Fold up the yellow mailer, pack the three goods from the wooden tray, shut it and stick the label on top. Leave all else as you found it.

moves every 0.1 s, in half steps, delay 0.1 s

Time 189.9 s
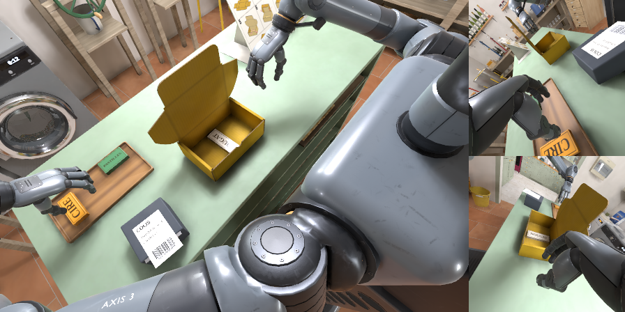C561 R515625387506599487411500454034t517521624i526572625m506572625r485572621e615608395 L385635301497600505432502427063t517493623i527413624m506413624r484413621e438573237

L438508498499500506500
L460504502500500504500
hold
L498500502
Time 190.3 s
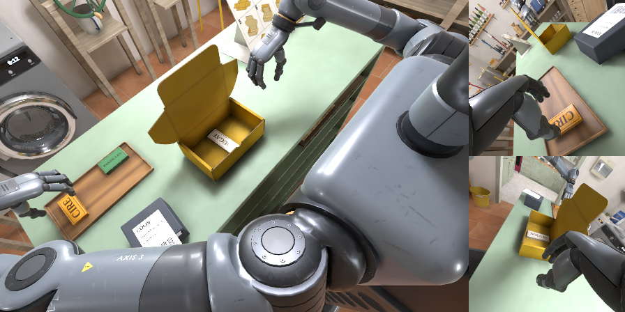C561 R515625387506599487411500454034t517521624i526572625m506572625r485572621e615608395 L372637301495600506432501427063t517493623i527413624m506413624r484413621e435581253

L500500498500500502500
hold
L500504500
L504532496
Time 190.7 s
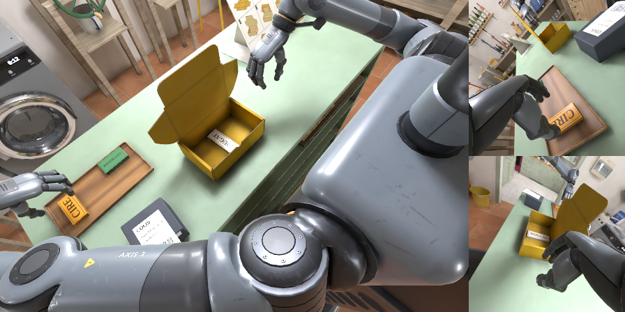C561 R515625387506599487411500454034t517521624i526572625m506572625r485572621e615608395 L372637300494600506432500427063t517493623i527413624m506413624r484413621e435581253

L509566489
L507570489
L505556494
L502542498
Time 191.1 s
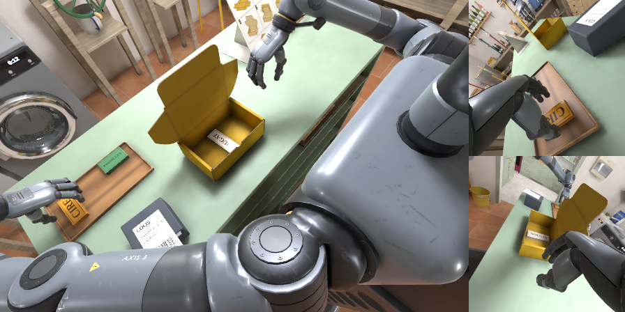C561 R515625387506599487411500454034t517521624i526572625m506572625r485572621e615608395 L373648299494600506432500427063t517493623i527413624m506413624r484413621e436586252

L500534500
L500522500
hold
hold
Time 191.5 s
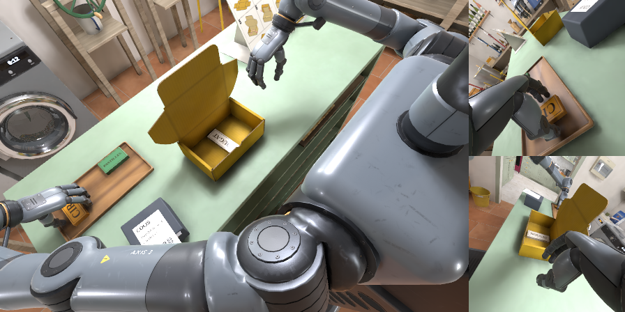C561 R515625387506599487411500454034t517521624i526572625m506572625r485572621e615608395 L373656299494600506432501427063t517493623i527413624m506413624r484413621e436591255

hold
Lt500498500i500503500m500502500r500502500
Lt500494500i499506500m500505500r500505500
hold
Lt500495500i499505500m500505500r500505500
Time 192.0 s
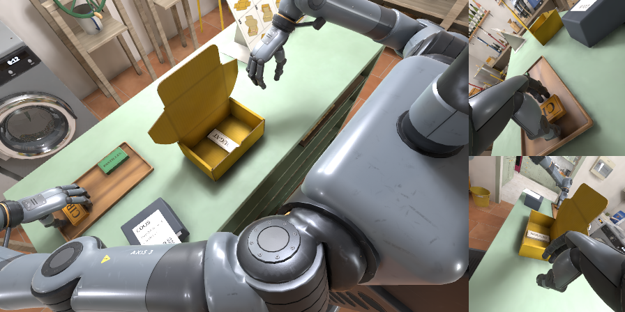C561 R515625387506599487411500454034t517521624i526572625m506572625r485572621e615608395 L373656299494600506432500427059t517491623i527416624m506415624r484415621e436591255

Lt500496500i500505500m500505500r500505500
Lt500496500i500505500m500505500r500505500
Lt500496500i500505500m500505500r500505500
Lt500496500i500505500m500505500r500505500
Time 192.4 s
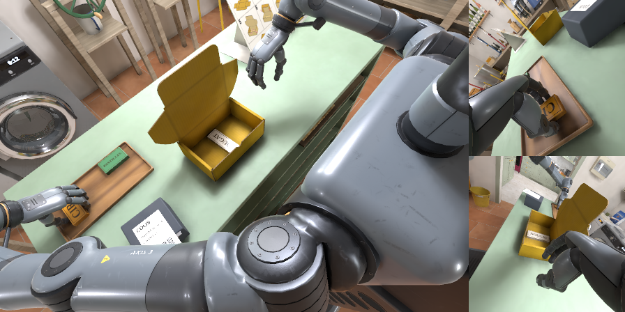C561 R515625387506599487411500454034t517521624i526572625m506572625r485572621e615608395 L373656299494600506432500427047t517485623i526422624m506422624r485421621e436591255

Lt500496500i500504500m500505500r500505500
Lt500498500i500501500m500501500r500505500
Lt501488498i500505499m500501499r500501500
Lt502479496i499509498m500503499r500502499
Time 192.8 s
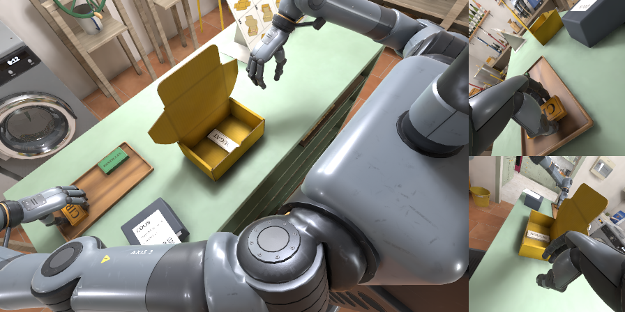C561 R515625387506599487411500454034t517521624i526572625m506572625r485572621e615608395 L373656299494600506432500427043t517484624i526426625m506426625r485426621e436591255

Lt502476495i499512498m500506499r500503499
hold
Lt501476495i499514497m500508498
hold
hold
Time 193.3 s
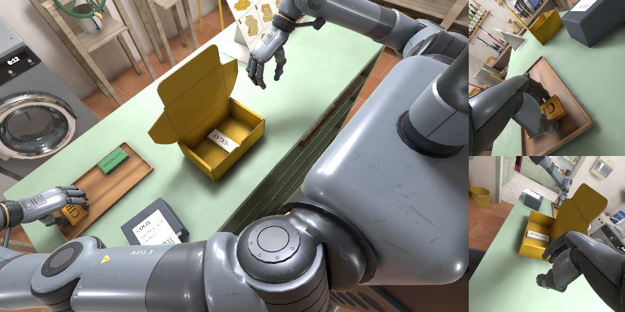C561 R515625387506599487411500454034t517521624i526572625m506572625r485572621e615608395 L373656299494600506432500427040t517482623i526426625m506425625r485426621e436591255

L502478500
L502454500
L500434498
L502426498e496448476
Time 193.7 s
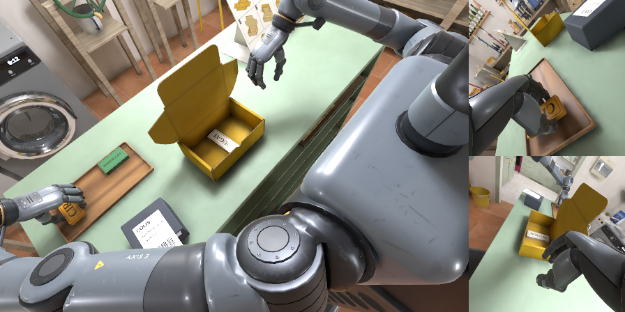C561 R515625387506599487411500454034t517521624i526572625m506572625r485572621e615608395 L373651299494600506432500427040t516482623i526426624m506426624r485426621e436587252

L502418500e498448480
L502422500
L500452500
L500484500
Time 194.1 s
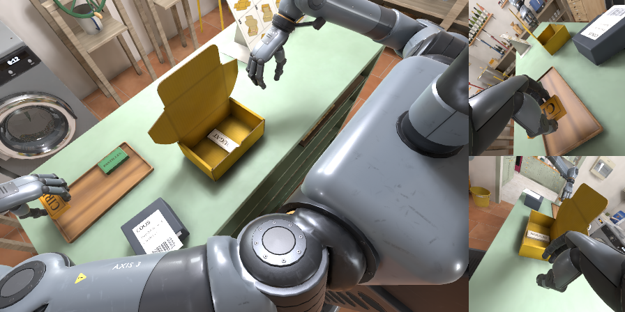C561 R515625387506599487411500454034t517521624i526572625m506572625r485572621e615608395 L373634299493600506432500427040t516482623i526426624m506426624r485426621e435577247

hold
hold
hold
L534496501
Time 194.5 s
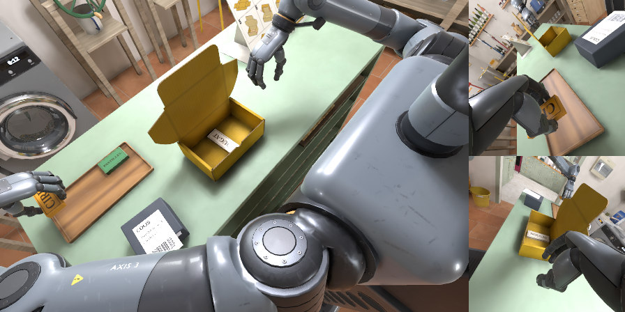C561 R515625387506599487411500454034t517521624i526572625m506572625r485572621e615609395 L373632299494600506432500427040t516482623i526426624m506426624r485426621e435576247

L568490503e521466408
L590486501e530464402
L600490502500500500500e535466413
L604496502
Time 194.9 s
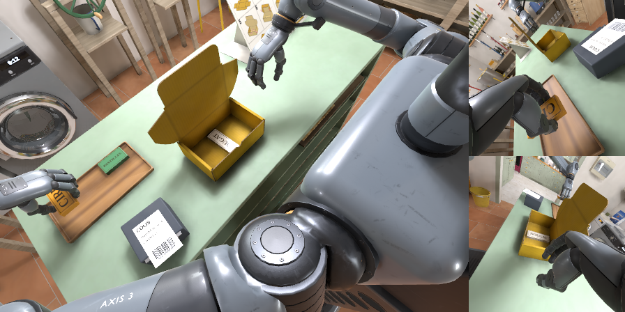C561 R515625387506599487411500454034t517521624i526572625m506572625r485572621e615608395 L385631299493600506432500427040t516482623i526426624m506426624r485426621e439570232

L606498505
L606498505t503476494
L606496503
L608498503
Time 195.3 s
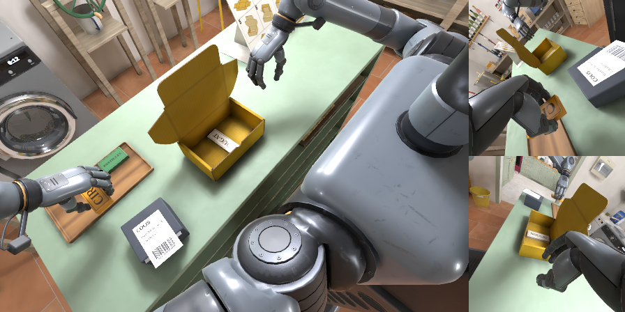C561 R515625387506599487411500454034t517521624i526572625m506572625r485572621e615608395 L408630300492600506432499427040t516482623i526426624m506426624r485426621e447563218

L608498503500500498500
L603498510
L602498520
L595500538
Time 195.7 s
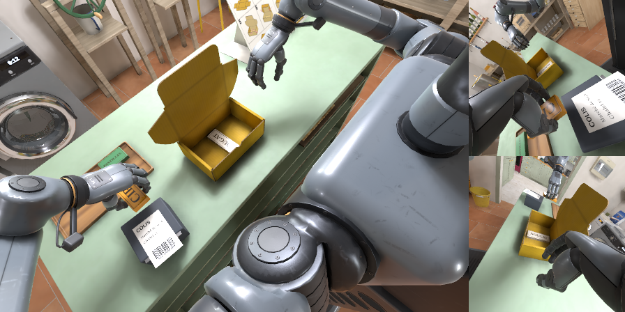C561 R515625387506599487411500454034t517521624i526572625m506572625r485572621e615608395 L431629301493600506432499426040t517482623i526426624m506426624r485426621e455557209

L583500559
L575502574
L568502579500500498500
L566502579e454522556
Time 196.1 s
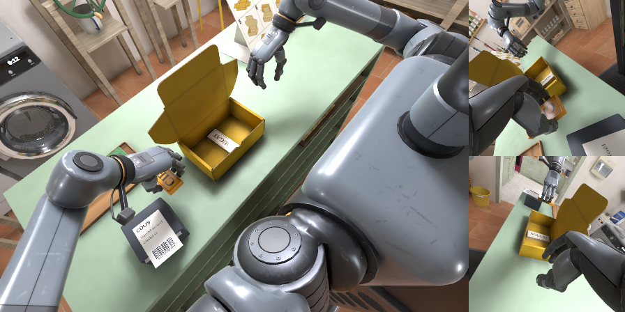C561 R515625387506599487411500454034t517521624i526572625m506572625r485572621e615608395 L451630312493600506432499426040t517482623i526426624m506426624r485426621e452559212

L568500579e455518566
L570500579e456518574
L568502579
L566502579
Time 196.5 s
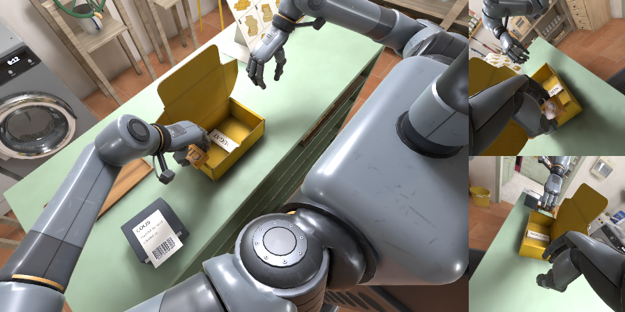C561 R515625387506599487411500454034t517521624i526572625m506572625r485572621e615609395 L466630330493600505432499426040t517482623i526426624m506426624r485426621e442564227

L568502579
L558520568
L543550551
L525576529
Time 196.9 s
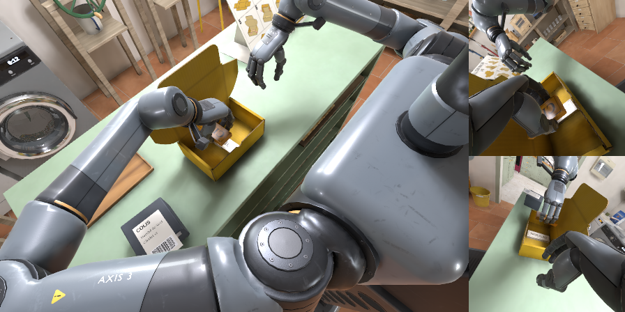C561 R515625387506599487411500454034t517521624i526572625m506572625r485572621e615608395 L480632346493600505432499426040t517482623i526426624m506426624r485426621e436567247

L507588509
L498576498
L498552496
L498526498
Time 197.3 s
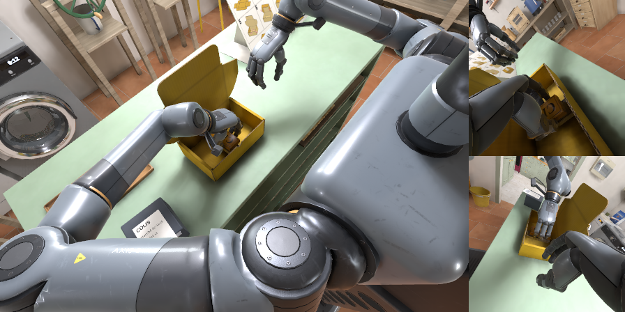C561 R515625387506599487411500454034t517521624i526572625m506572625r485572621e615608395 L483649350494600506432500426040t517482623i526426624m506426624r485426621e435575255

hold
hold
hold
Lt501483497i499509499m500505499r500502500
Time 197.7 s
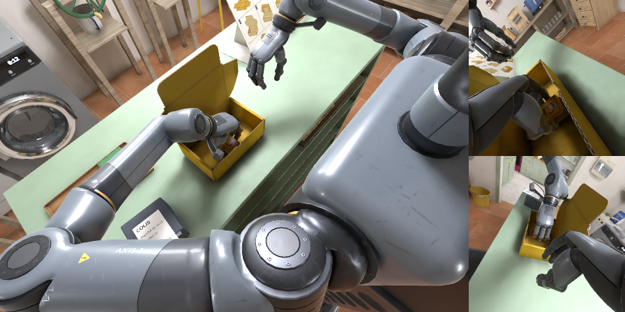C561 R515625387506599487411500454034t517521624i526572625m506572625r485572621e615608395 L483652350493600507432500426040t517482623i526426624m506426624r485426621e435577255

Lt500495500i500503500m500501500r500501500
Lt500501500i500499500m500499500r500499500
Lt500501500i500499500m500499500r500498500
Lt500501500i500498500m500498500r500498500
Lt500502500i500498500m500497500r500497500
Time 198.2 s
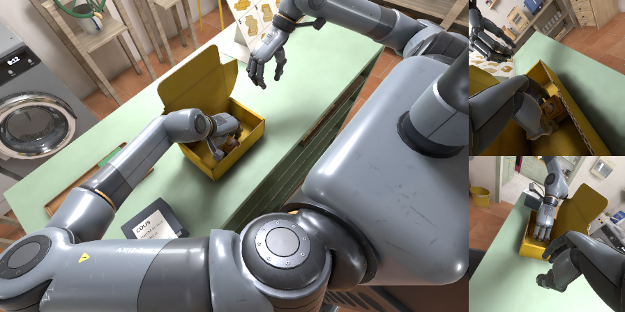C561 R515625387506599487411500454034t517521624i526572625m506572625r485572621e615609395 L483652350493600506432500426043t517484623i526425625m506425624r485425621e435577255

Lt500506500i501494500m500494500r499494500
Lt500510500i501489500m500489500r499489500
L500500500r499490500
hold
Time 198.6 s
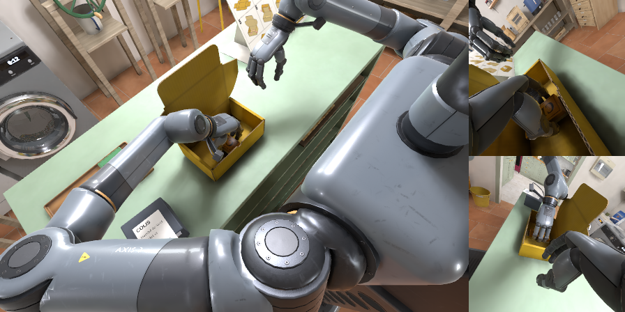C561 R515625387506599487411500454034t517521624i526572625m506572625r485572621e615609395 L483652350494600506432500426055t517490624i527418625m506418624r484418621e435577255

hold
hold
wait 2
L502480498
L504458496
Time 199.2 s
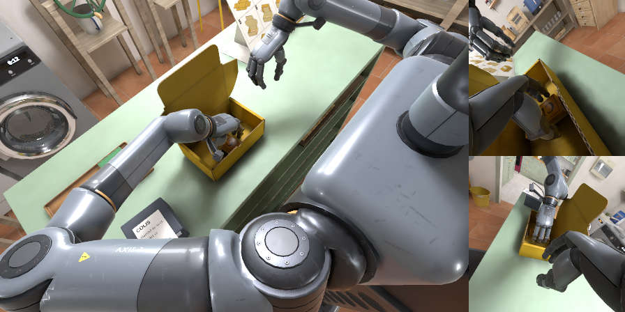C561 R515625387506599487411500454034t517521624i526572625m506572625r485572621e615608395 L483652350494600506432500426066t516495624i527413625m506412624r484412621e435577255

L504430496
L497414494e504454482
L475426473
L453450451
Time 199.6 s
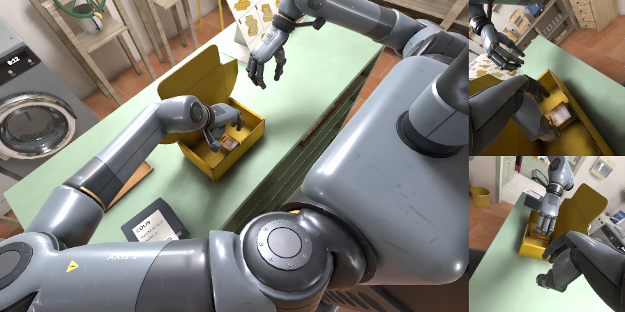C561 R515625387506599487411500454034t517521624i526572625m506572625r485572621e615608395 L483639349493600506432500426066t517495624i527413625m506412624r484412621e435570252

L436474433
L429490427
L427496424
L427496426
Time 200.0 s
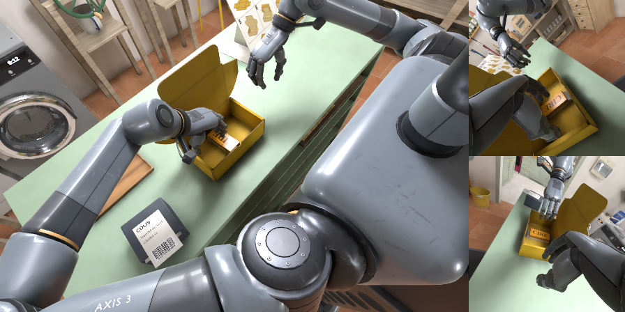C561 R515625387506599487411500454034t517521624i526572625m506572625r485572621e615609395 L471631336493600507432500426066t517495624i527413625m506412624r484412621e439566234

L429496427
L427496426
L427496426
L427496428t500502500i500497500m500497500r500498500
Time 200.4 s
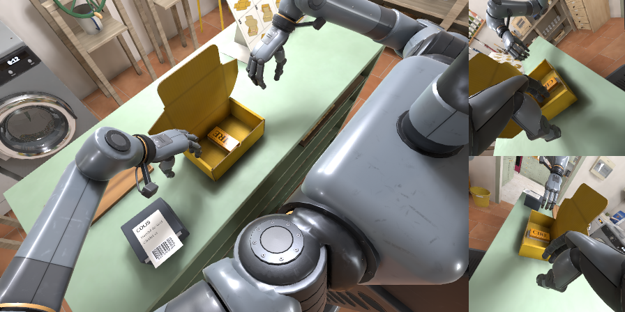C561 R515625387506599487411500454034t517521624i526572625m506572625r485572621e615609395 L455630320493600506432500426066t517495624i527413625m506412624r484412621e448562217

L420498440t500508500i501492500m500492500r499492500
L412500457t500511500i501490500m500487500r499487500
L408506493t500510500r499491500
L409510529i501494500r500495500
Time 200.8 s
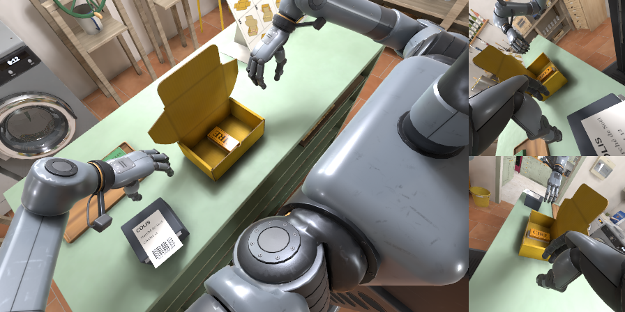C561 R515625387506599487411500454034t517521624i526572625m506572625r485572621e615609395 L437629307494600506432500426081t516502624i528405625m506405625r483404621e453559211

L411512549e452530561
L414512556500500502500e452528574
L420514560e456538578
L423522563e462542583
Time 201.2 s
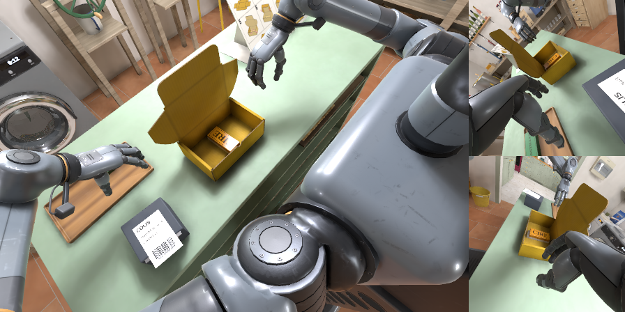C561 R515625387506599487411500454034t517521624i526572625m506572625r485572621e615608395 L417632316494600506432501427092t516507624i529399625m506399624r483399621e443566224

L427530567
L431532571502500504500
L432534574
L437530568502500504500
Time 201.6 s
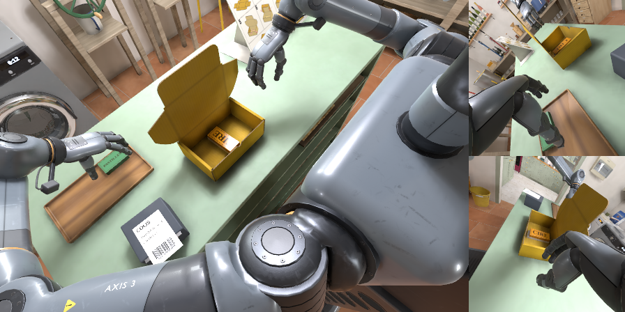C561 R515625387506599487411500454034t517521624i526572625m506572625r485572621e615609395 L401638330494600506432501427092t516507624i529399625m506399624r483399621e436576244

L462518542
L488506515500498504500
hold
hold
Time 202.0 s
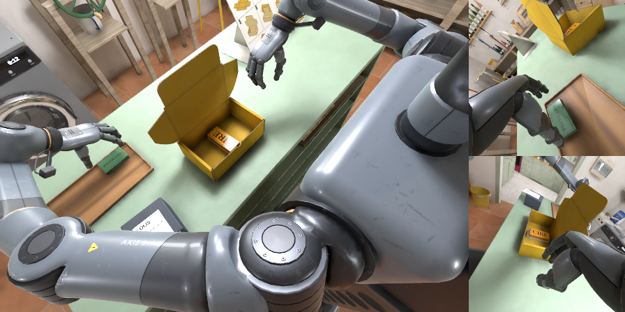C561 R515625388506599487411500454034t517521624i526572625m506572625r485572621e615608395 L392642339493600507432500427092t516507624i529399625m506399624r483399621e435581260

hold
hold
L500500504
L500500502
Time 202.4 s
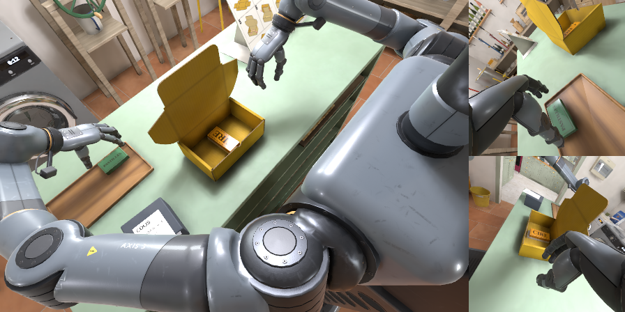C561 R515625387506599487411500454034t517521624i526572625m506572625r485572621e615609395 L392642339492599507432500426092t516507624i529399625m506399624r483399621e435581259

hold
hold
hold
L502532496
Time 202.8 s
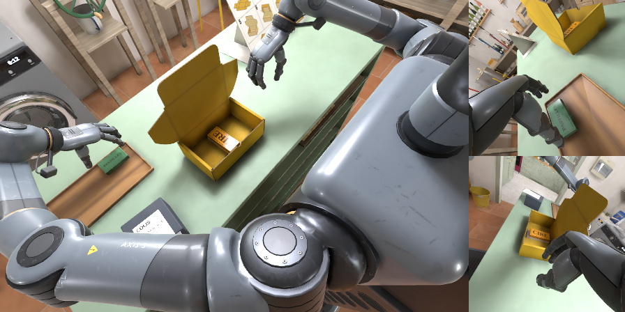C561 R515625387506599487411500454034t517521624i526572625m506572625r485572621e615609395 L392642339492599507432500426092t516507624i529399625m506399624r483399621e435581259

L505562490
L505562492
L502542498502502500500
L500522500
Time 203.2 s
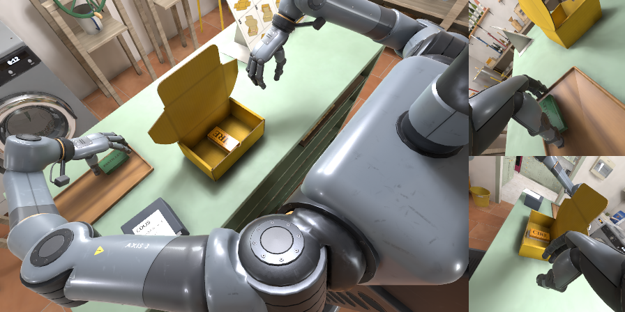C561 R515625387506599487411500454034t517521624i526572625m506572625r485572621e615609395 L393653338492599507432500427092t516507624i529399625m506399624r483399621e436586259

L500506500
hold
hold
hold
hold
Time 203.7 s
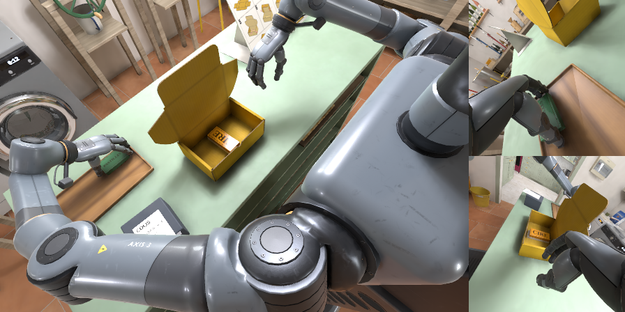C561 R515625387506599487411500454034t517521624i526572625m506572625r485572621e615609395 L393655338492599508432500427092t516507624i529399625m506399624r483399621e436587260

L500500498
L500498498
L500498498
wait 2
Lt500497500i500503500m500503500r500503500
Lt500495500i500505500m500505500r500505500
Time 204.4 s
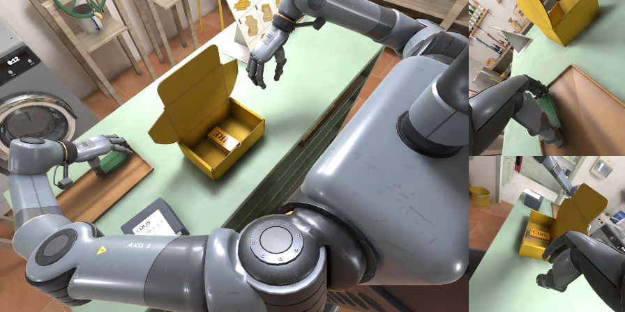C561 R515625387506599487411500454034t517521624i526572625m506572625r485572621e615609395 L393655338492599508432500427092t516507624i529399625m506399624r483399621e436587259

Lm500505500
Lt500496500i500505500m500505500r500505500
Lt500501500i500499500m500505500r500505500
Lt500491501i500504500m500502500r500505500
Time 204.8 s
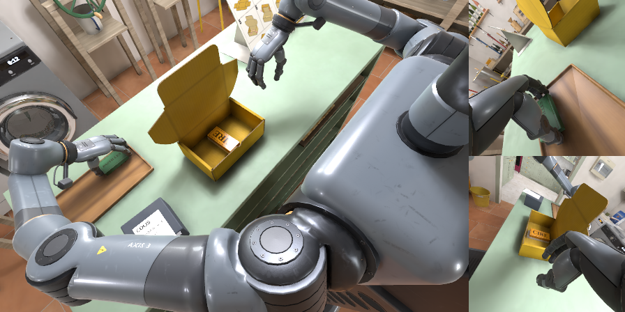C561 R515625387506599487411500454034t517521624i526572625m506572625r485572621e615609395 L392655338492599508432500427083t516503623i528404625m506404624r483405621e436587260

Lt501481501i499509501m500503500r500503500
Lt501472501i499514501m500505500r500503500
Lm500507500
Lt501474500i499515501m500509500r500504500
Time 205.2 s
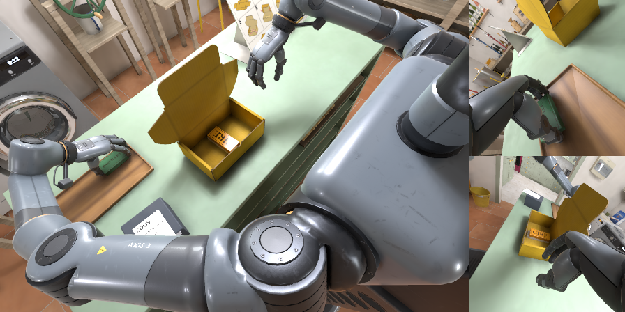C561 R515625387506599487411500454034t517521624i526572625m506572625r485572621e615609395 L392655338492599508432500427080t517501624i528405625m506404624r483407621e436587259

hold
hold
L502480500i499515501r500504501
L502456500
L502436502
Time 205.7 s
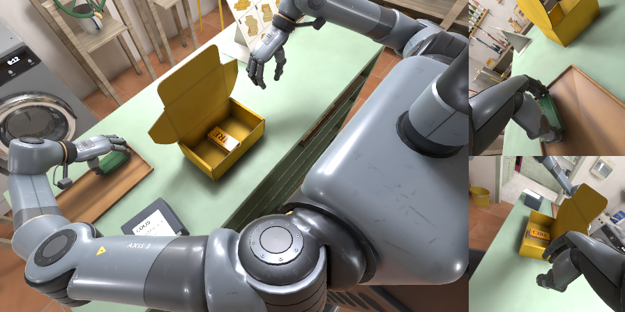C561 R515625387506599487411500454034t517521624i526572625m506572625r485572621e615609395 L393653338492599508432500427080t516501624i528405625m506404624r483409621e436586259

L502426502
L502420500
L500424500
L500452500
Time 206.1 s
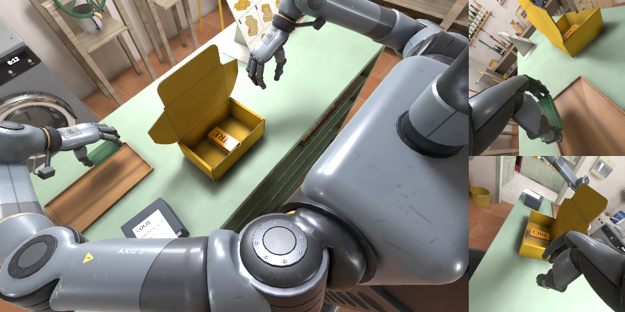C561 R515625387506599487411500454034t517521624i526572625m506572625r485572621e615609395 L393638338492599508432500427080t516501624i528405625m506404625r484410621e435579256

hold
hold
hold
hold
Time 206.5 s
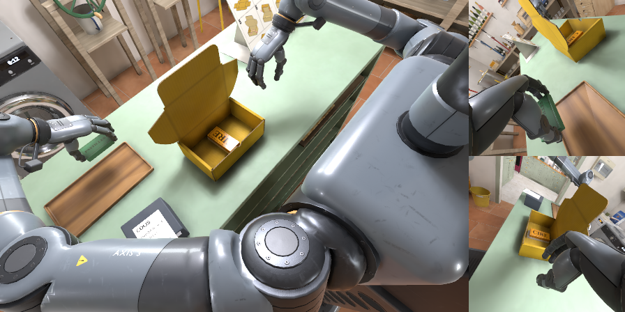C561 R515625387506599487411500454034t517521624i526572625m506572625r485572621e615609395 L393632338492599507432500427080t516501624i528405625m506404625r484410621e435576256

L531494467
L563490434
L572486419e521462388
L574486419500500498500e530460399
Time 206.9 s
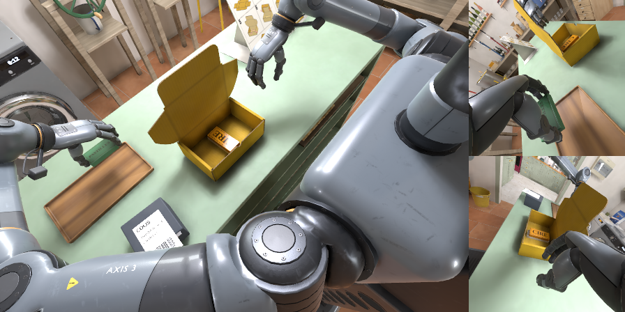C561 R515625388506599487411500454034t517521624i526572625m506572625r485572621e615609395 L399631332492599507432500427080t516501624i528405625m506404625r484410621e436574244

L576490423
L577492429
L581492434
L587496436
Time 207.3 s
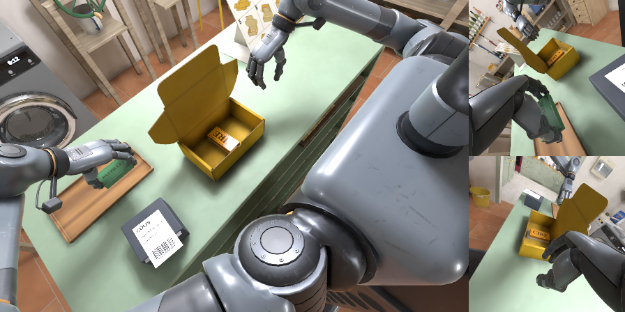C561 R515625387506599487411500454034t517521624i526572625m506572625r485572621e615609395 L415629315492599507432500427080t516501624i528405625m506404625r484410621e444565223

L592498445
L595498459
L593498497t503475500r499501500
L587500537
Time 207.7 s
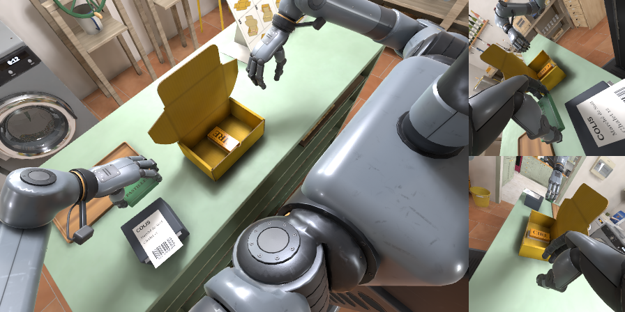C561 R515625387506599487411500454034t517521624i526572625m506572625r485572621e615608395 L435628303492599507432500427080t516501624i528405625m506404625r484410621e456557209

L578502564
L573502578
L570500581
L568500579e452524561
